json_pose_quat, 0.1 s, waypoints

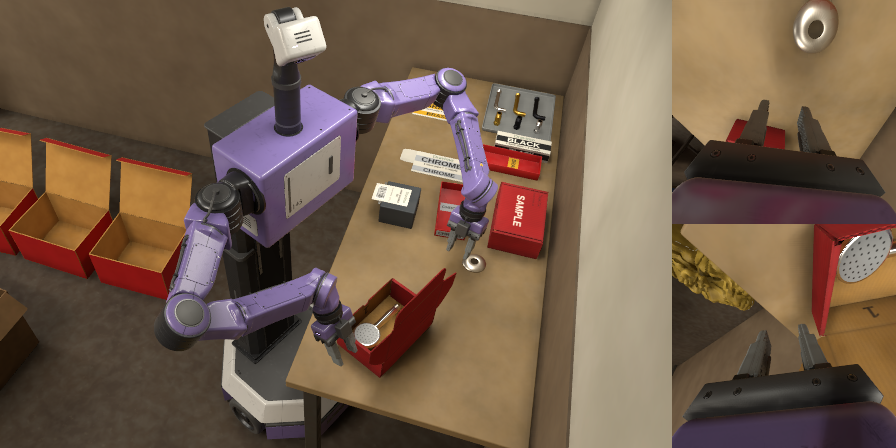R 401 -186 121, 40 -1 -91, 3 100 0, 40. L 428 277 127, 2 -20 -98, 99 11 0, 42. Base. Camera 871 -800 1440, -43 52 -74, 75 66 2
{"right": {"position": [0.401, -0.186, 0.121], "rotation": [0.207, 0.015, 0.978, -0.001], "gripper": 0.040}, "left": {"position": [0.428, 0.277, 0.127], "rotation": [0.076, 0.663, 0.742, -0.067], "gripper": 0.042}, "base": [0.000, 0.000, 0.000]}

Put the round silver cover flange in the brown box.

{"right": {"position": [0.400, -0.186, 0.121], "rotation": [0.211, 0.015, 0.977, -0.001]}, "left": {"position": [0.448, 0.362, 0.126], "rotation": [0.096, 0.648, 0.751, -0.083]}, "base": [0.000, 0.000, 0.001]}
